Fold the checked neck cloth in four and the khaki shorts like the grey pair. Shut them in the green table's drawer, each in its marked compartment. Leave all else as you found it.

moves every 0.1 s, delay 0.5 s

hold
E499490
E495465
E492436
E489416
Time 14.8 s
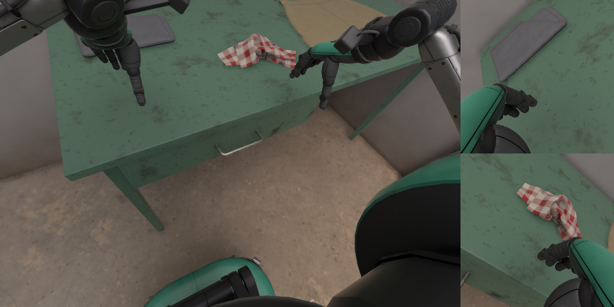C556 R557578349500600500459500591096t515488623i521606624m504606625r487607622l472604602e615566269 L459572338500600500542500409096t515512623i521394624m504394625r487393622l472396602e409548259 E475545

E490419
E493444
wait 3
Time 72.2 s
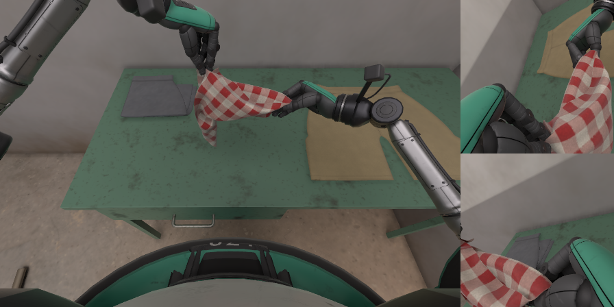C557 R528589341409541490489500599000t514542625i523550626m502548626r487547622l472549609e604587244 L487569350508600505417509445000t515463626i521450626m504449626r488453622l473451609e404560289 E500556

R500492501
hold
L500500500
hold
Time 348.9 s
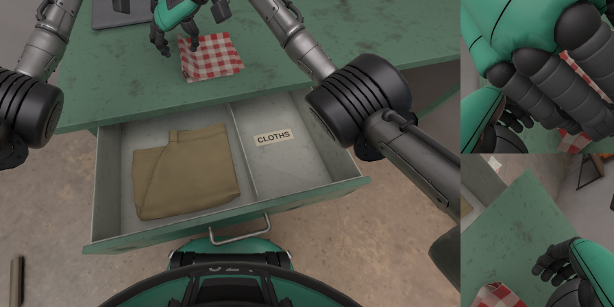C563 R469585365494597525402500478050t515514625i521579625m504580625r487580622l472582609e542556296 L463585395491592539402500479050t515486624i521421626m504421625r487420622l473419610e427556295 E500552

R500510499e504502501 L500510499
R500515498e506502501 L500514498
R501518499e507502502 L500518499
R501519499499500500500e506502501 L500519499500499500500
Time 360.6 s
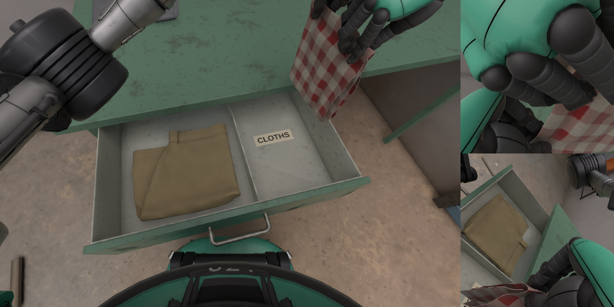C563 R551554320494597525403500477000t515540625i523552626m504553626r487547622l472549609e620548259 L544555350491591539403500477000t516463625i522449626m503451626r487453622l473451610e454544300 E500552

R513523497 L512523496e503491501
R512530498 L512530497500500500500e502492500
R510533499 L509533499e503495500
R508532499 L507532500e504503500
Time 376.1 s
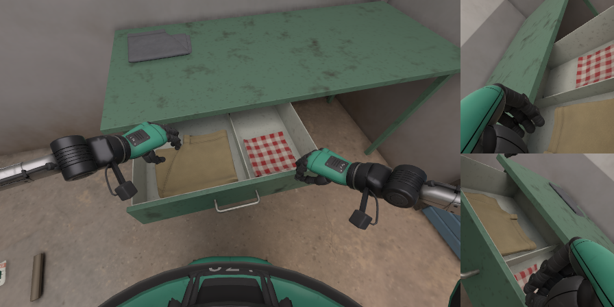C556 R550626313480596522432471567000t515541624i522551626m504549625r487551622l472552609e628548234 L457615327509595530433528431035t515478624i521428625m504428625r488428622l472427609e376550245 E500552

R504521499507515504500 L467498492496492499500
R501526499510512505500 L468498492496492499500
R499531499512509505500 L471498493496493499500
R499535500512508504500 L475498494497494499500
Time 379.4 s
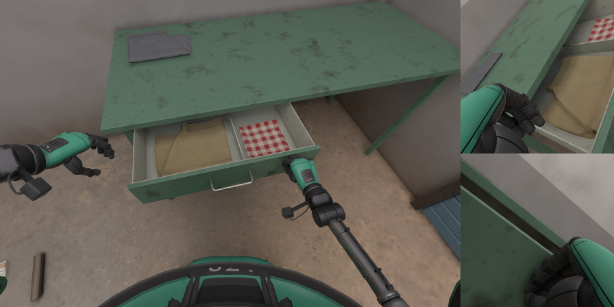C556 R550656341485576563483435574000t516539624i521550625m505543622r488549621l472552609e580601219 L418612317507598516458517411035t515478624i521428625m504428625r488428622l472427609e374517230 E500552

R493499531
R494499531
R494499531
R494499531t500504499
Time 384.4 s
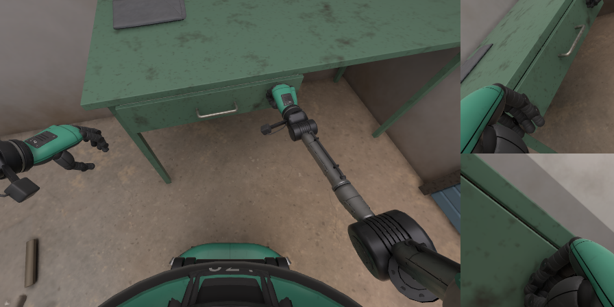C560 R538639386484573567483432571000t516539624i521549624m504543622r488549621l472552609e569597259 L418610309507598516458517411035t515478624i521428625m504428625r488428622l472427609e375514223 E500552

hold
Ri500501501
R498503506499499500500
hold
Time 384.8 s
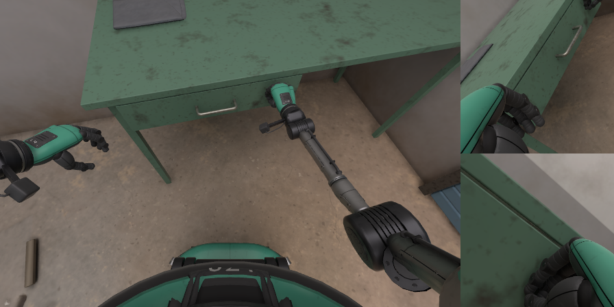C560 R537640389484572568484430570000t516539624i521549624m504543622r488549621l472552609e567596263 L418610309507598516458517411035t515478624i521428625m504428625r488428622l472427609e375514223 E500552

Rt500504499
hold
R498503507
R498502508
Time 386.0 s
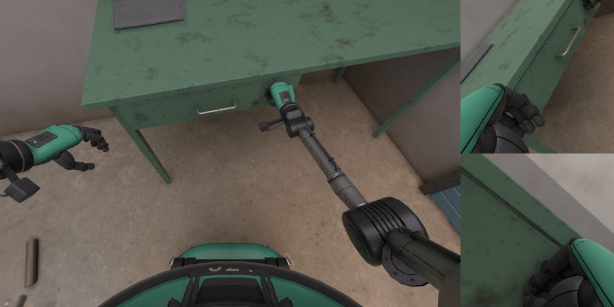C560 R537640391484572568484430570000t515537624i521547624m505541621r488547620l472552609e567595265 L418610310507598516458518411035t515478624i521428625m504428625r488428622l472427609e375514223 E500552

R499502498t499469503i503540505m497542509r495541506l496531501 Lt500514500i500487500m500487500r500488500l500486500
R501500490498499500500t499455500i503554501m497559506r497551503l499543495 Lt500517500i500484500m500484500r500486500l500485499
R503494484t500460496i503551498m498554503r499545499 Lt500517500i500483500m500483500r500483500l500486497
R503487482500499500500i500546492m500544497r500536496 Lt500516500i500483500m500483500r500481500l500487495
R504488479i499541488m502533495r502525495l502510495 Lt500515499i500488500m500485500r500484500l500488494
R505491475498499500500i497532487m503528492r503522493 Lt500510498i500494499r500490499
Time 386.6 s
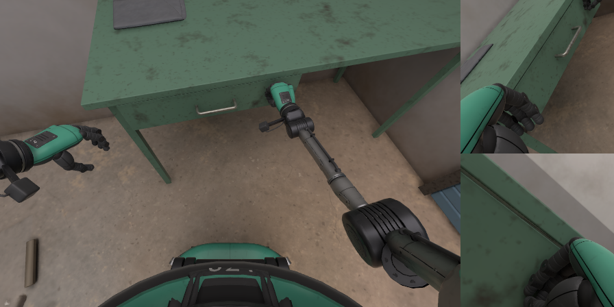C560 R537640389485572568484431570001t515532625i521551625m504546622r488552622l470560611e566595264 L418610310507598516458518411046t515483624i521423625m504422625r487422622l472420609e375514223 E500552

R507493471497499499500t501500500i498514493m503516494r502505499 Li500497499
R508492470496500499500i500494503m500496501r500496502 Li500496499
R510490470495501499500i501487507m499488505r499492503l501500500
R510489471495502499500i501488505m499488504
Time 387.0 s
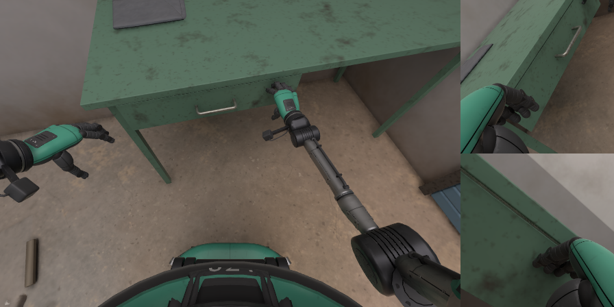C561 R539639380485573566483432572096t514488623i522599626m503600627r486603622l470598605e570599254 L418610309507598516458517411090t515505625i521399626m504401626r487400622l472401605e375513223 E500552

R510487473495502499500t500501501i500494503
R509485474495501499500r500499500
R510483474494501499500
R512482474494501499500
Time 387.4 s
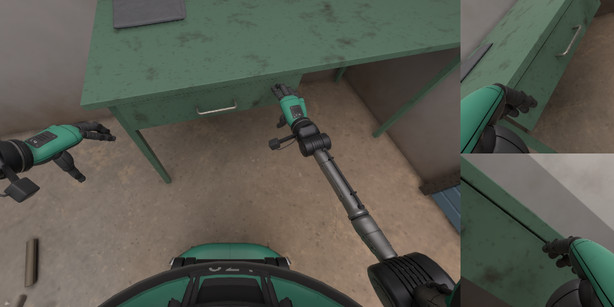C561 R542636368485576563483435574096t515487622i521615620m505615622r488610621l471604602e575601242 L418610309507598516458517411096t515512623i521395625m504394625r487393621l472395602e375514222 E500552

R512481475495501499500
R511481478495501499500
R509483481495501499500
R508486485496501499500
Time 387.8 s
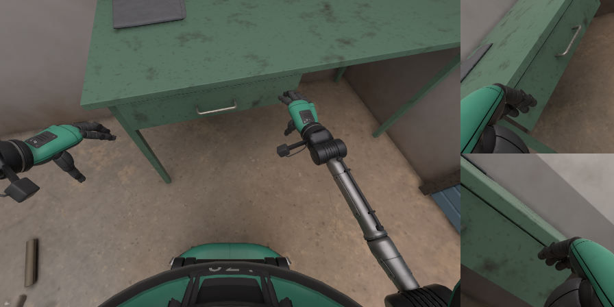C561 R546630357488581557483441579096t515487623i521607624m504607625r488607621l472604602e579601230 L418610309507598516458517411096t515512623i521394624m504394625r487393621l472395602e375514222 E500552

R505490490
R503495495
hold
R500500500
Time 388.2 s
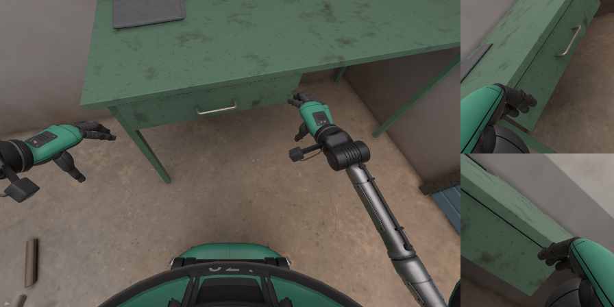C561 R551623347490585551484448584096t515488623i521606624m504607625r488607621l472604602e584599222 L418610309507598516458517411096t515513623i521394624m504394625r487393621l472395602e375514222 E500552

hold
hold
hold
hold
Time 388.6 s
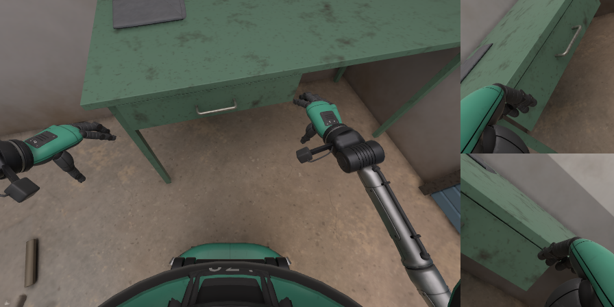C561 R553620343491587549484450585096t515488623i521606624m504607625r488607621l472604602e587597218 L418610309507598516458517411096t515513623i521394624m504394625r487393621l472395602e375514222 E500552

hold
hold
hold
hold
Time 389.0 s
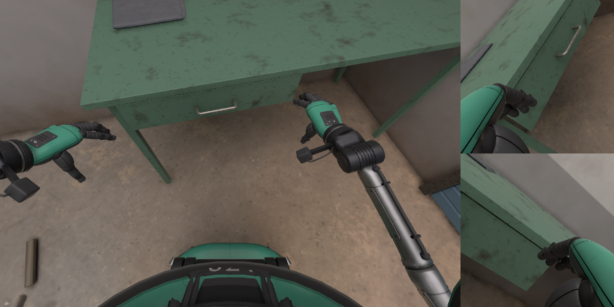C561 R553620343491587549484450585096t515488623i521606624m504607625r488607621l472604602e587597218 L418610309507598516458517411096t515513623i521394624m504394625r487393621l472395602e375514222 E500552

hold
hold
hold
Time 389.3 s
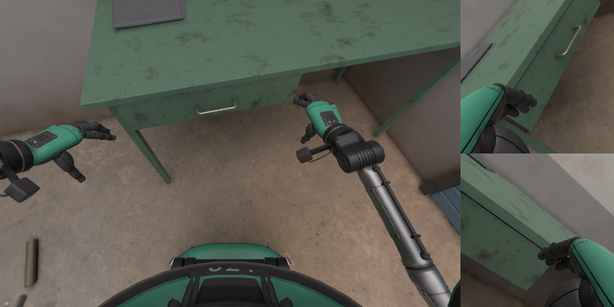C561 R553620343491587549484450585096t515488623i521606624m504607625r488607621l472604602e587597218 L418610309507598516458517411096t515513623i521394624m504394625r487393621l472395602e375514222 E500552

hold
hold
hold
hold
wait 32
done
